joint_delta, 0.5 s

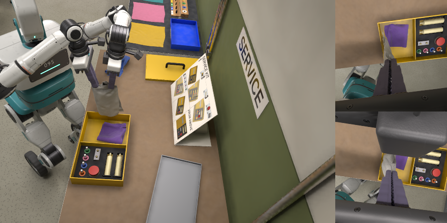R joints 123 6 -74 75 -68 103 -144, 411 49 316, 16 15 -97, 67 -74 0, 2. L joints 132 16 -103 61 -47 109 91, 460 96 313, -10 -9 -99, 68 -74 0, 3. Torso joints 239. Base. Camera 1080 -416 1131, -34 54 -77, 75 65 13

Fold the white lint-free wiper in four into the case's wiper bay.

R500498500499501501501498 L501502500501499500500498
